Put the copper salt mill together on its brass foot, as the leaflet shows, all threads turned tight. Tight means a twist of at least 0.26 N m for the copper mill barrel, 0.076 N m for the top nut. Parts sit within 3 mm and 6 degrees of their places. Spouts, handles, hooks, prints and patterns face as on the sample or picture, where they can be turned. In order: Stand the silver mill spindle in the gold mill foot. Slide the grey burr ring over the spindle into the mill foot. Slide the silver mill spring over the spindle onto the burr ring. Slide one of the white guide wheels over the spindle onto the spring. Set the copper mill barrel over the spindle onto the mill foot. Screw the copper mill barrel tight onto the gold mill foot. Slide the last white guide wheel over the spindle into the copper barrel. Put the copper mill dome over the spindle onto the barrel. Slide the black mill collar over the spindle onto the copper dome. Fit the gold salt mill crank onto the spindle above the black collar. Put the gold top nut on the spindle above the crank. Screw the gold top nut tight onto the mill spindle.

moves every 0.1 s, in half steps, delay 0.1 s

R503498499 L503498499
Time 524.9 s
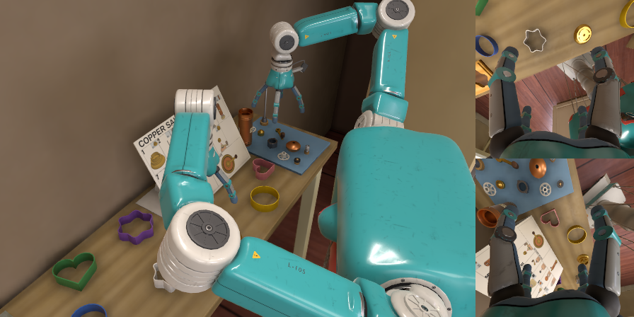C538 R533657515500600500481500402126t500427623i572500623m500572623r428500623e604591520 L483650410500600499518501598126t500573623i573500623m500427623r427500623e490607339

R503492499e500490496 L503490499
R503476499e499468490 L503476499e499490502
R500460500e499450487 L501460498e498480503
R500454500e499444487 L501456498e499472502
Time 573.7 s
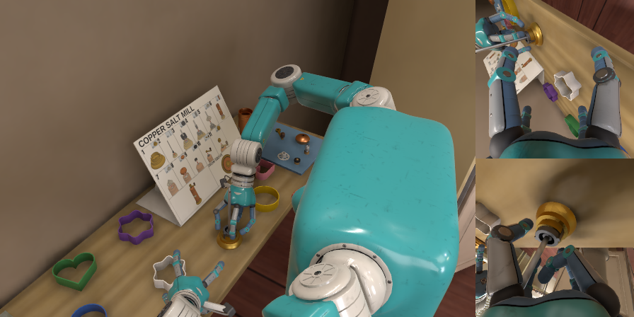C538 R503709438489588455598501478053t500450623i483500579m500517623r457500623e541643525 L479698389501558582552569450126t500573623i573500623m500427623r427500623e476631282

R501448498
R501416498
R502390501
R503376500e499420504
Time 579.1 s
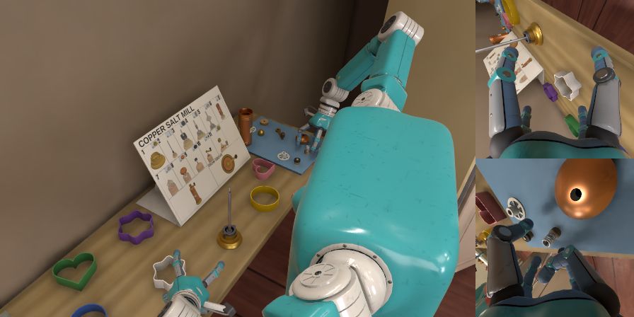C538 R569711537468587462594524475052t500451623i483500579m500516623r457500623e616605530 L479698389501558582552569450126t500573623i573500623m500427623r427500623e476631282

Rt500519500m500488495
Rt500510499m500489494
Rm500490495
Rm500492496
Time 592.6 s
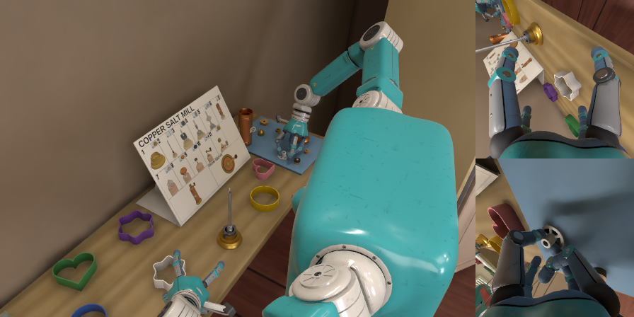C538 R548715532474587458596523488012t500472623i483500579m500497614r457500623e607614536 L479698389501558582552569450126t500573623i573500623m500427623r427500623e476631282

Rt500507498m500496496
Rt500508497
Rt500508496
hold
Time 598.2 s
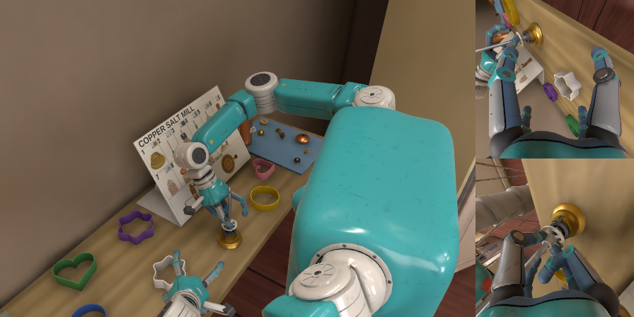C538 R498703442546587481496523597011t500475622i483500579m500499614r457500623e521639505 L479698389501558582552569450126t500573623i573500623m500427623r427500623e476631282

R500498500t500489500m500506505
Rt500484500m500507506
Rt500483499m500509506
Rt500495500m500506505
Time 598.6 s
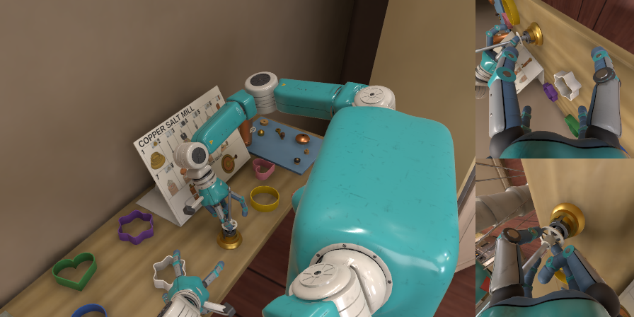C538 R498703442546587481496523597028t500461622i483500579m500502617r457500623e521639505 L479698389501558582552569450126t500573623i573500623m500427623r427500623e476631282

Rt500505500
Rt500508501
Rt500506501
Rt500503500
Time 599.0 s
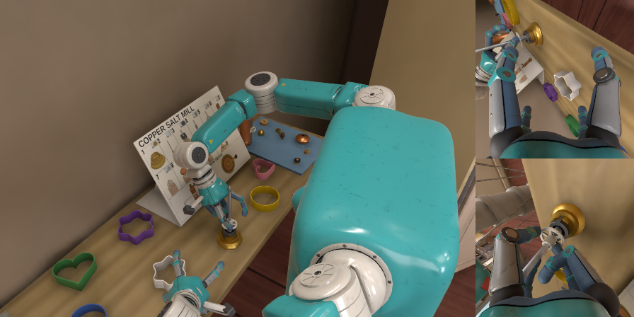C538 R498703442546587481496523597023t500466623i483500579m500503619r457500623e521639505 L479698389501558582552569450126t500573623i573500623m500427623r427500623e476631282

hold
Rt500501500
hold
Rm500505502
R503498500
R503480500
R503456500e500468507
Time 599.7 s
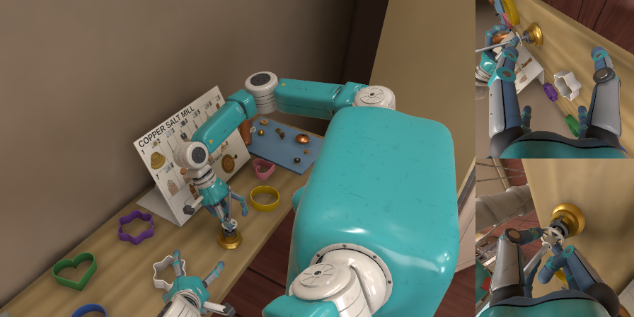C538 R498703442546587481496523597022t500468623i483500579m500503619r457500623e521639505 L479698389501558582552569450126t500573623i573500623m500427623r427500623e476631282

R503422500t500499500m500499500
R503394500t500498500m500497499
R501384498m500496499
R501390498
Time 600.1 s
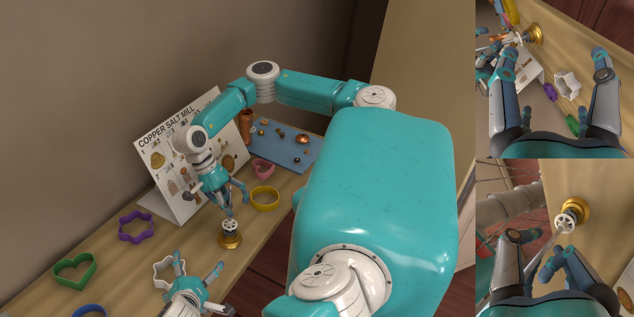C538 R498684442546587481496523597025t500467623i483500579m500505620r457500623e521626507 L479698389501558582552569450126t500573623i573500623m500427623r427500623e476631282

R503414500m500498500
R503442500
R503472500t500499500
R501490498
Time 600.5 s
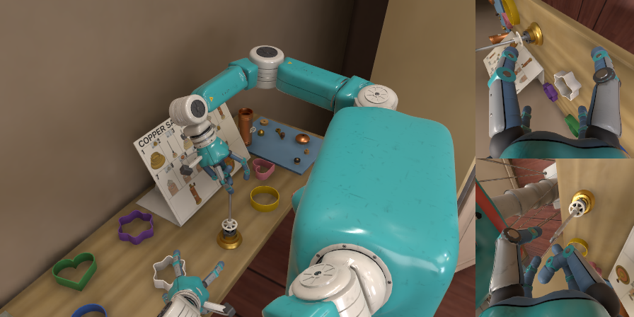C538 R498668442546587481496523597023t500466623i483500579m500503620r457500623e521620507 L479698389501558582552569450126t500573623i573500623m500427623r427500623e476631282

hold
hold
hold
hold
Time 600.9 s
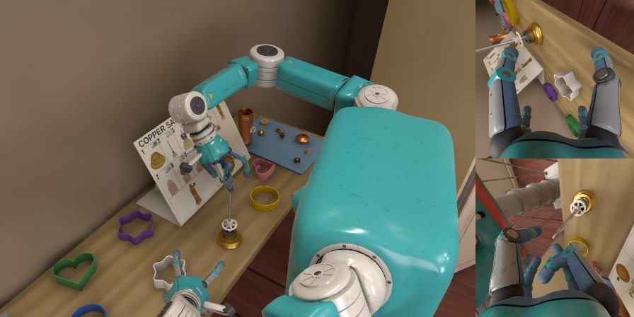C538 R498668442546587481496523597024t500465623i483500579m500502620r457500623e521620507 L479698389501558582552569450126t500573623i573500623m500427623r427500623e476631282

hold
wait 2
R509486512502504501500t500497500i525500533m500527504r505500500
R517472530500510503500t500489500i561500543m500544503r496500500
R531462560502522507500t500489500i559500536m500540502
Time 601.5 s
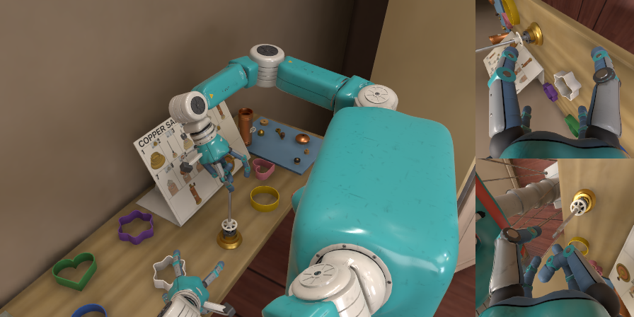C538 R499667444545587481498522597037t500463623i491500597m500514622r459500623e524618510 L479698389501558582552569450126t500573623i573500623m500427623r427500623e476631282

R540462584504532508500i546500515
R543464604506540509500i522500503
R543468614507548510500e626466582
R540472618510554510500e633466568
